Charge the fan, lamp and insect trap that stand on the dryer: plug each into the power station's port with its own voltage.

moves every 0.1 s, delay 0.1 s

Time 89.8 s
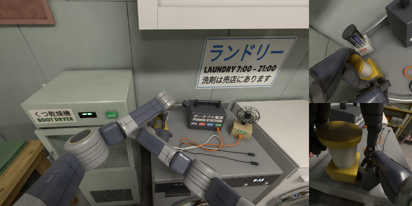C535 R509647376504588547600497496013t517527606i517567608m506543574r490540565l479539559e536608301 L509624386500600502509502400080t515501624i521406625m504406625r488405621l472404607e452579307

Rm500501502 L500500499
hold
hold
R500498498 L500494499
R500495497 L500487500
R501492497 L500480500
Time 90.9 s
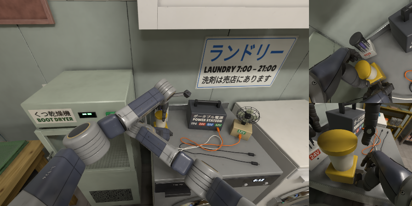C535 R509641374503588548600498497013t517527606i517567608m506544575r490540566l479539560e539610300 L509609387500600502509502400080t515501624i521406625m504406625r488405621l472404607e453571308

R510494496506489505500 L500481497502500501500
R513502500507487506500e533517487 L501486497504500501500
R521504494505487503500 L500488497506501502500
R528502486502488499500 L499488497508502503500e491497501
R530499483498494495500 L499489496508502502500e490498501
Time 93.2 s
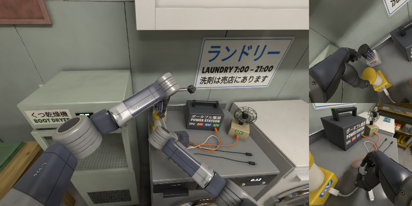C535 R529638365494588548598497519013t517527606i517567608m506544575r490540566l479539560e561621290 L510597387496598518506519402080t515501624i521406625m504406625r488405621l472404607e448569308

B516450465
L506500500500501501500 B517445461
B517444461
B515448464
B513457470
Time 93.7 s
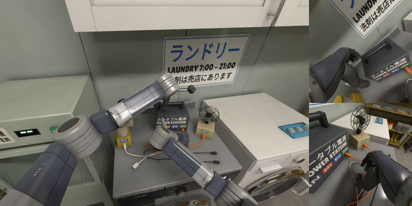C535 R527639364493588547598498519013t517527606i517567608m506544575r490540566l479539560e560621289 L509597386495598518505518402080t515501624i521406625m504406625r488405621l472404607e447569307

B510469478
B506483487
L494499498
hold
hold
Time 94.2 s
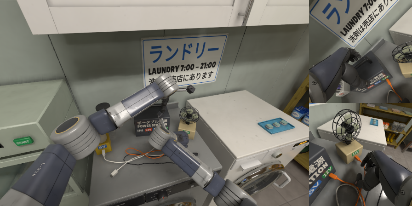C535 R527638364493588547598498519013t517527606i517567608m506544575r490540566l479539560e560621289 L508597386495598518505518402080t515501624i521406625m504406625r488405621l472404607e446569308

hold
hold
hold
hold
hold
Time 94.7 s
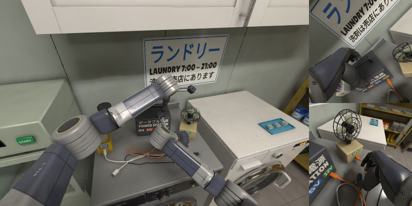C535 R527638365493588547598498519013t517527606i517567608m506544575r490540566l479539560e561621289 L509597386495598518505518402080t515501624i521406625m504406625r488405621l472404607e447569308

hold
hold
R497499498500497500500t501498500i500501500 L498500499t500491501i500509501m500507500r500508500l500512503
R494499497500494500500 L497500500t500486501i500514501m500512500r500512500
R489499494500490501500t500499500 L493499501t500487500i500512500m500512500r500512500l500510502
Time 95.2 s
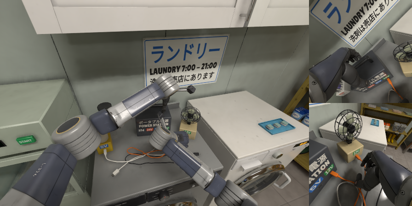C535 R526638364491588547597498523015t517526606i517567608m506544575r490540566l479539560e561621289 L508597387495598518505518402066t515494625i521413626m504412626r488412621l472414609e447569308

R485498492499485501500 L490499501t500491500i500510500m500512500r500511500l500505500
R482498492499482501500 L488499501t500498500i500504500m500505500r500505500l500504500
R481499492499481501500 L488500502t500498500i500504500m500505500r500504500l500504500
R481499491499481501500 L488500503t500497500
R480499491499481501500e509502494 L488500502t500501500m500501500
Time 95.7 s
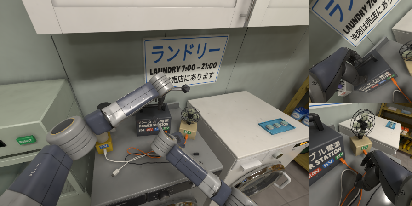C535 R515638360474589538583500556015t517526606i517568608m506544575r490540566l479539560e564624284 L502597388495598518505518402046t515485625i521424626m504424626r488422621l472421609e443570308

R480498491500481501500e509501496 L488500502t500495499i500503499m500502499
R481498491500481501500 L488500502t500498500i501500500m500500499
R481499491499481501500 L488499502i500499500
R480499491499481500500 L488499502m500499500
R480499491499480500500 L488499502
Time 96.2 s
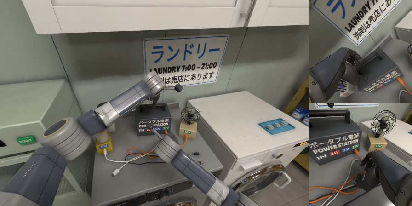C535 R504637355461589525558502582015t517526606i517568608m506544575r490540566l479539560e568625282 L496597390496598518505518402044t515483625i521424625m504424625r488423621l472421609e438571308

R481499491500480501500 L488500502m500500501
R481499491500481501500e507497500 L487500503
R480499490500481501500 L488499502
R480498490500481500500 L488499502
R480499490499481500500 L488500502
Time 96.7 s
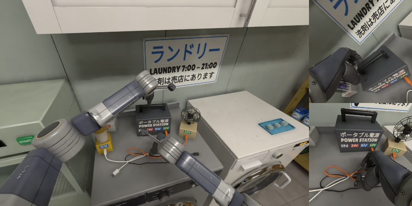C535 R493637349454589509525502597015t517526606i517568608m506544575r490540566l479539560e571624281 L489597392495598518505518402044t515483625i521423625m504424626r488423621l472421609e434572307

R480499491499481501500 L488500502
R480500491500481501500e505494506 L488499502500499500500e493497499
R481500490500481501500e505492508 L488499502
R481500489500481501500 L487499502
R480499490500481501500 L487500502
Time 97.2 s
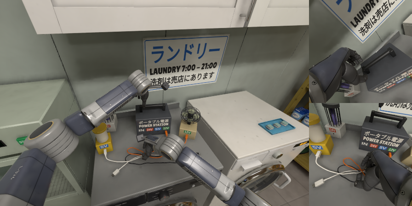C535 R482637344453588492489503599015t517526606i517568608m506544575r490540566l479539560e573621284 L482597394495598518506518402044t515483625i521423625m504424626r488423621l472421609e430571306

R479500490500481501500 L488500502
R480500490501481501500 L488500502
R480501489501481501500 L487499502
R480501489500481501500 L487499502
R480501489500481502500e495488515 L487500502
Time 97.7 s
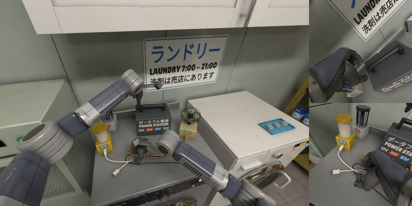C535 R472638338457587477457503590015t517526606i517568608m506544575r490540566l479539560e572617290 L477598396495598518506518402044t515483625i521423625m504424626r488423621l472421609e426572305

R480501489500481502500 L486500502
R480503489500481501500 L486500502
R479504489500481502500 L486499503
R479505489500481502500 L485499503
R481508489500482502500 L483500503
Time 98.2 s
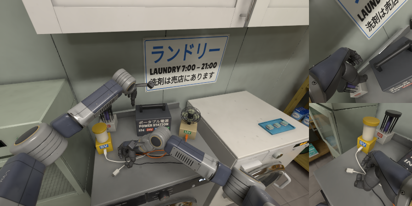C535 R460640332467586462426501567015t517526606i517568608m506544575r490540566l479539560e566612297 L468598398495598518506518402044t515483625i521423625m504424626r488423621l472421609e423573304

R483512490500483501500 L482500503
R488515493500488501500 L483500503
R494515496500494501500 L487499502
R499510497 L493499500
Le499497500
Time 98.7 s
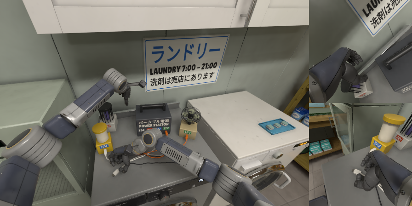C535 R456647329472585457416500555015t517526606i517568608m506544575r490540566l479539560e560612298 L461598399496598518506518402044t515483625i521423625m504424626r488423621l472421609e419574303

hold
hold
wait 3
R501499499 L502499499
hold
hold
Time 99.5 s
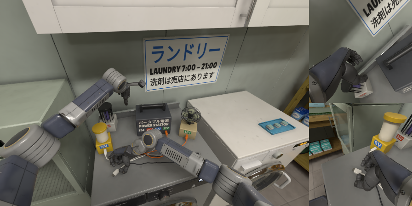C535 R456647329471586457417500555015t517526606i517568608m506544575r490540566l479539560e560612298 L462598400495598518506518402044t515483625i521423625m504424626r488423621l472421609e419573303

hold
R500500498500504500500
R499502497500507500500
R498507496500507500500e504503496
R499513497500506500500
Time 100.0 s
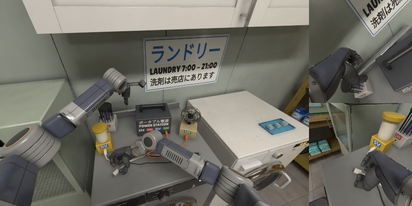C535 R456649329468586459421500561015t517526606i517568608m506544575r490540566l479539560e561614297 L462598400495598518506518402044t515483625i521423625m504424626r488423621l472421609e419573303

R500513498500504500500
R500511499
R500507499
Rr499500501
hold
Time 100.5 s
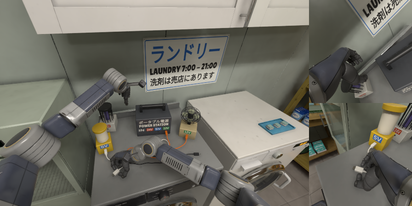C535 R455653329467586461423500564015t517526606i518568608m506544575r490540565l479539560e561616295 L461598400495598518506518402044t515483625i521423625m504424626r488423621l472421609e419573303

Rl500501500
Rt500504500i500496500
Rt500505500i500495500
Ri500495500
Ri500495500
Ri501495500
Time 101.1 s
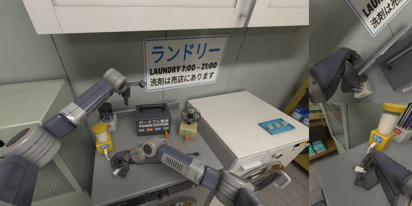C535 R455653329467586461423500564007t517531606i518562608m506544574r490540566l479539559e561616295 L462598400495598518506518402044t515483625i521423625m504424626r488423621l472421609e419573303

Rt500502500i501495500
Rt500503500i501495500
Rt500502499i500496498
Rt501510495i502490494m500500497r500501498l500500498
Rt502517491i503484490r500500497
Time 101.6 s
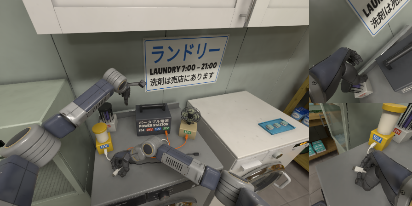C535 R455653329467586461423500564004t518532606i519559608m506544574r490540565l479540559e561616295 L461598400495598518506518402044t515483625i521423625m504424626r488423621l472421609e419573303

Rt502519490i504482489m500500497l501500497
Rm500500497r500500497
Rm500500497r500500497l501500498
Rm500500497l500500498
Rm500500497r500500497l500500498
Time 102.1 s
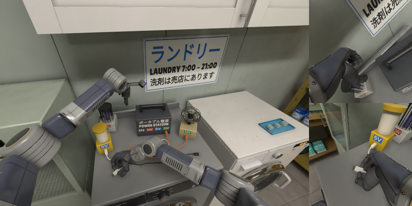C535 R455653329467586460423500564004t518533606i518559608m506544568r490540561l479540555e561616295 L462598400495598518506518402044t515483625i521423625m504424626r488423621l472421609e419573303

hold
R502500499m500500497r500501497l500501498 L501500499t500504500i500496500m500496500r500497500l500496500
R503494499500502500500 L504500499
R504488501500505500500i504481488m500500497r500501498l500501498 L508499499
R508483504500509500500t502517491i504483490m500501498r500501498l500501498 L511498499
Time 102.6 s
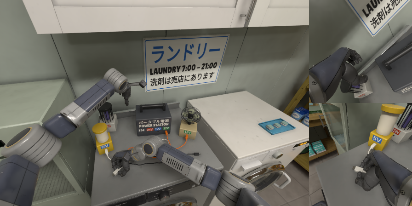C535 R456650329465586462427500568004t518533607i518559609m506544564r490541558l478541552e562616295 L464598400495598518506518402052t515486625i521420625m504420626r488420621l472417609e421573303

R513482507501514501500t501512494i503487493m500501498 L512499499
R516485508501518502500t500509496i502490495r500501498l500501498 L512499500
R516489508500519502500i501490494r500501499 L511499500
R516492509500519501500r500502499e509508488 L510499499
R515493509501519501500 L509500499
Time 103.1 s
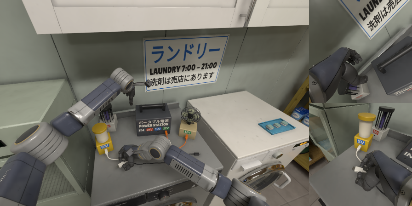C535 R464643335452585477453497588004t517533607i518559609m506545563r490543555l478542550e569620289 L469598400495598518506518402052t515486625i521420625m504420626r488420621l472417609e425572305

R515494509501519501500 L508499500
R516495509500519500500 L508499500
R516496508500518500500 L508499499
R515497508501518500500 L508499499
R515497508501519500500 L508499499
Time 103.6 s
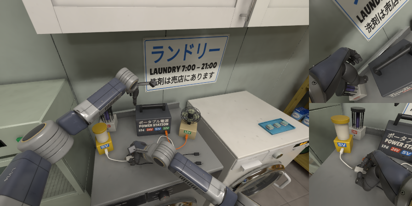C535 R472641341446584496487496599004t517533607i518559609m506545563r490543555l478542550e568626280 L474598401495598518506518402052t515486625i521420625m504420626r488420621l472417609e428571306

R515497508500519500500 L508499499
R515497508500519500500l500500501e495504495 L507499499
R515497508500519500500 L507499499
R514498507500519500500 L507500499
R514499507500519500500 L507500500
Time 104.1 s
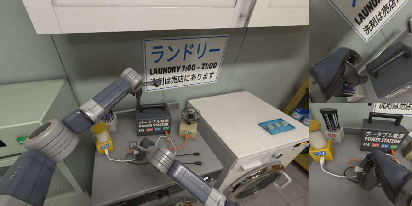C535 R480640346447584513519497598004t517533607i518559609m506545563r490543555l478542551e564629276 L477598401495598518506518402052t515486625i521420625m504420626r488420621l472417609e431571307

R515498507500518500500 L507499500
R515499506499518500500 L508499499
R515499506499519500500 L508499499
R514499506499519500500e492496509 L507500499
R514499506499519499500e493495511 L507500499
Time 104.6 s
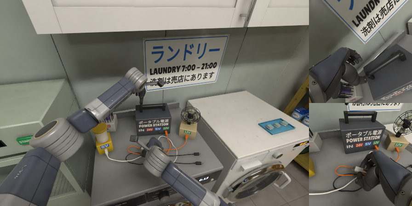C535 R488639351455584529552498585004t517533607i518559609m506545563r490543555l478542551e560629277 L481598401495598518506518402052t515486625i521420625m504420626r488420621l472417609e435570307

R514500505499519499500e491496510 L507500499
R514501504499519499500e490496509 L507499499
R513502504499519499500e490496509 L507499499
R513502504499519500500e489495510 L507499499
R513503503499518500500 L507500499
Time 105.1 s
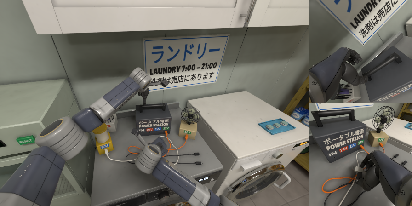C535 R496640354468585542579499561004t517533607i518559609m506545563r490543555l478542551e555627282 L485598402495598518506518402052t515486625i521420625m504420626r488420621l472417609e438570308

R512504502498518499500 L507500499
R511504502498519499500 L508499499
R511505503498519499500 L507499499
R511507505498519499500 L507500499
R511509509498518499500 L509500499
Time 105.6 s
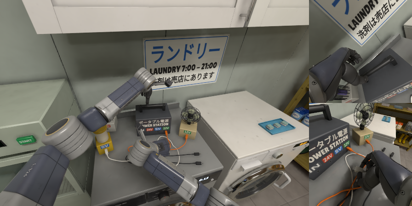C535 R503644357485587547595500530004t517533607i518559609m506545563r490543555l478542551e548624286 L489598402495598518506518402052t515486625i521420625m504420626r488420621l472417609e442569308

R509509513498517500500 L511501499
R505508519498512500500 L511502499
R500506523499506500500 L510503499e509496500
R498503523t501511495i502489494 L508504499
R498500520t502512493i503487492 L506505499
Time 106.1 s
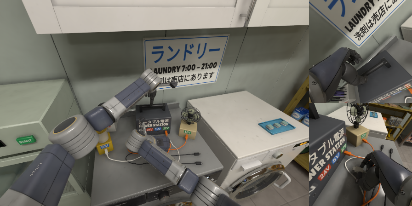C535 R506648367494588546599500512004t517533607i518559609m506545563r490543555l478542551e540618293 L495600402495598518506518402052t515486625i521420625m504420626r488420621l472417609e446568308

R498498517t502514492i503485491 L505509498
R498498513t501509495i501490494 L504510499
R499499506
Rt501509496 L500501498
Ri502489494
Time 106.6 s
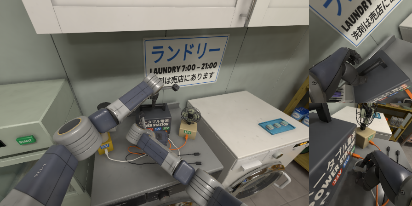C535 R505648373494588547599500512004t518533607i518559609m506545563r490543555l478542551e538615295 L497604402495598518506518402052t515486625i521420625m504420626r488420621l472417609e448570308

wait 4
L499499499
hold
hold
L500500498t500498500i500501500m500501500r500501500
R500499502502500500500 L500505498t500494500i500505500m500506500r500505500l500504500
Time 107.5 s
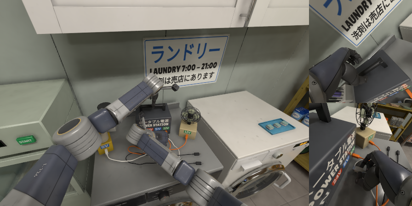C535 R505648374494588547599500512004t518533607i518559609m506545563r490543555l478542551e538615295 L496604402495598518506518402050t515486625i521420625m504420626r488420621l472417609e448570308

R500499505503499499500 L499511498
R500499506503499499500e501496504 L499516498t500495500i500505500m500506500r500505500l500504500
R500498505503499499500 L500519499t500495500i500505500m500506500r500505500l500504500
R501498502502500500500 L500518499t500496500i500505500m500506500r500505500l500504500
L500514498t500495500i500505500m500506500r500505500l500504500
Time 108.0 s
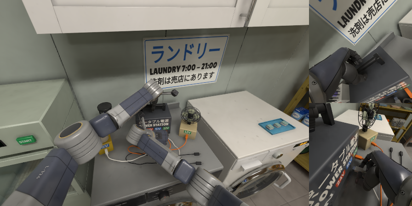C535 R505647376495586551599498513004t518533607i518559609m506545563r490543555l478542551e539614296 L496612402495598518506518402035t515478625i521428625m504430626r488428621l472424609e448574307

L500507498t500495500i500505500m500506500r500505500l500504500
Lt500495500i500505500m500506500r500505500l500504500
Lt500495500i500505500m500506500r500505500l501505500
R500500500 Lt500494500i500505500m500506500r500505500l501505500
Lt500495500i500505500m500506500r500505500l500505500
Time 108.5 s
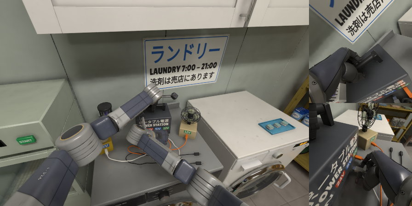C535 R505647377495586551599499513004t518533607i518559609m506545563r490543555l478542551e539614296 L496614402495598518506518402019t515471625i521435625m504439626r488436622l473431609e447575307

Lt500494500i500505500m500506500r500505500l500505500
Lt500494500i500505500m500506500r500505500l500505500
Lt500494500i500505500m500506500r500505500l500506500
Lt500494500i500506500m500505500r500505500l500506500
Lt500494500i500506500r500505500l500506500
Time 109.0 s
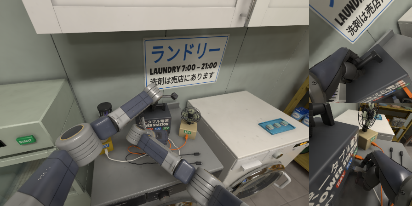C535 R505647377495586551599499513004t518533607i518559609m506545563r490543555l478542551e539614296 L496614402495598518506518402002t515462625i521443626m504448626r488443622l472439610e447575307

Lt500494499i500506499m500502499r500505500l500506500
Lt500494498i500503499m500503499r500508500l500509500
Lt502482493i500508496m500505497l501503499
Lt504471486i499513494m501508496l502504499
Lt504467482i499515492m501508495l502505498
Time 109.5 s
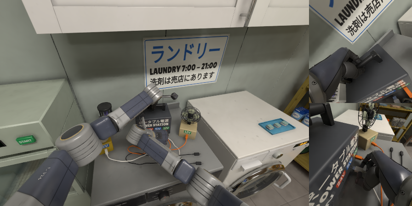C535 R505647376495586551599499513004t518533607i518559609m506545563r490543555l478542551e539614296 L496615402495598518506518402000t515457624i521448624m504452624r488452622l472443610e447576307

Lt504469483i499515493m501507496l502505498
Lt504471484r500501499
Lt503472485r500502499
Lt501473486r500501500
R500499502501500500500 L502498499m500502499
R500499505502500501500 L502500499i492514493
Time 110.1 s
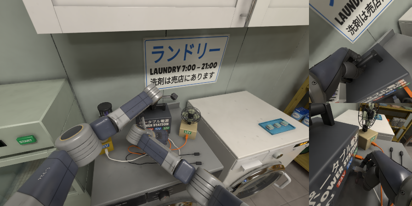C535 R505647377495586551599499513004t518533607i518559609m506545563r490543555l478542551e539614297 L496615402495598518506518402000t518455623i527450624m505457622r488453622l473444609e447576307

R500499505 L502501499
R501499504 L502503499
R500499503501500500500 L502506498i492515493l502504499
R499499504501501500500 L502510497499500500500
R499499505t500510495i502488494 L502513497498499500500i494516492r501505497l503504498
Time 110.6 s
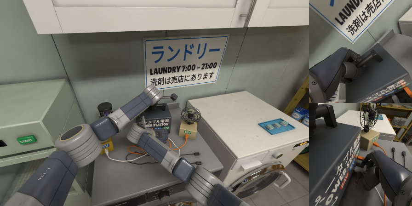C535 R505647380494585553599499513004t517533607i518559609m506545563r490543555l478542551e538612298 L496616402496598519506519402000t516453622i524448624m504457622r488453622l473444610e447577308

R498499505501502500500t501512494i503487492 L500514496497499500500t504477488
R498499505t502514493i503485491 L500517495
R498499505t503515492i504483489 L500520494496499501500t505475486i500517492r501503499l500501499
R498499504500500501500t504517491i502482488 L500521494
Rt504518490i503480487 Ll500501500
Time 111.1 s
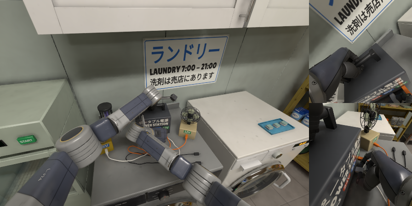C535 R504647382496584554599499510004t516533606i518560609m506545563r490543555l478542551e536611299 L495616403497598518507518402000t516451621i524447625m504456622r488454621l473443609e447577308

Li493514494
Rt503519489 Lt502477487i493512495
R501500501500500500500 Li494514495
R501500501 Lt504478488i497516494l501503499
Rt503518490i504481487
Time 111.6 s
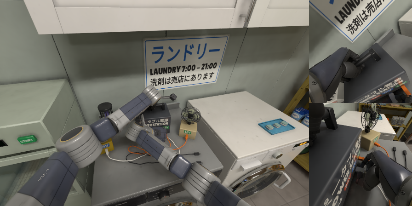C535 R504647382495584554599499510004t516533607i518559609m506545563r490543555l478542551e536610299 L496616403498598518507518402000t515449620i520446624m504457622r488452622l471442610e447577308

Rt502514493i503485491 Li499517493
Rt502509496i502489494l501500500 Li502519492
hold
hold
hold
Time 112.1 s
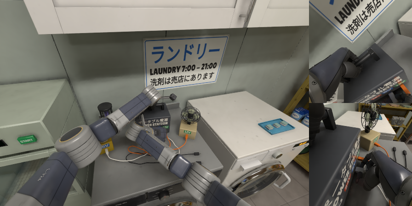C535 R504647382495584554599499510004t517533607i518559609m506545563r490543555l478542551e536610300 L496616403498598518507519402000t515449620i517442626m504456622r488452622l471442609e447577308

hold
R501501502 L504521494
R501501503500499501500
R501501504500498501500t502510495i503488493
R501501505t502512494i503487492
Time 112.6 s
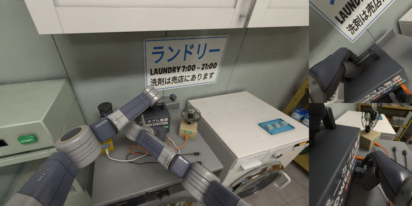C535 R504647383494584553599500511004t517533607i519559609m506545563r490543555l478542551e536610300 L495616403497598519507519402000t516448620i517442626m504455622r488452622l471442609e447577308

Rt503514493i503485491
Rt503515492i501484489
Rt503517491i502482489
Rt503519489i505480487
hold
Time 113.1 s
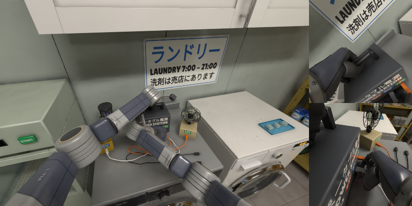C535 R504647384494584554599500511004t517533607i518559609m506545563r490543555l478542551e536610300 L495616403497598519507519402000t516448620i517441626m504455623r488452622l471442609e447577308

hold
L507521493496500502500
hold
hold
hold
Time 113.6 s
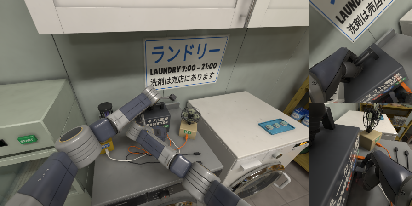C535 R504647384494584554599500511004t518533607i518559609m506545563r490543555l478542551e536610300 L495616403497598519507519402000t516447620i517441626m504455623r488452622l471443609e447577308

hold
R502501502500496501500
R502501503500492501500
R502501504500491501500 L507520494i503523491
R502501505500492501500
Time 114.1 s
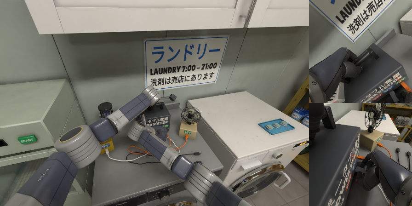C535 R504647384490584553598500518004t518533607i518559609m506545563r490543555l478542551e539612299 L495616403497598519507519402000t516447620i517440626m504455623r488452622l471443609e447577308

R501500504
R501500503500498500500
R500500502 Lt503481489
hold
hold
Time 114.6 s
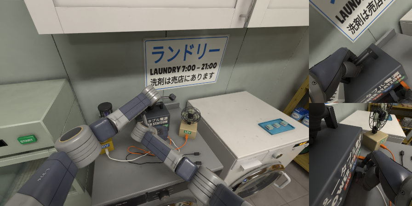C535 R504647385487584552597500524004t518533607i518559609m506545563r490543555l478542551e541613298 L495616403497598519507519402000t517447620i515440626m504455623r488452622l471443609e447577308

hold
hold
R500500502500497501500
R501500503500495501500
R501500504500494501500
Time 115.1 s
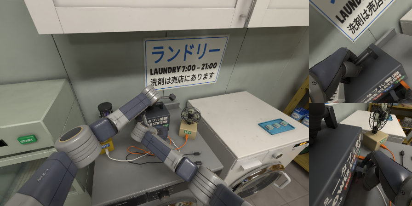C535 R504647385485584552597501526004t518533607i518559609m506545563r490543555l478542551e542614298 L494616403497598519508519402000t517446620i515440626m504455623r488452622l471443609e447577308

R500500504500494500500
hold
hold
hold
hold
hold
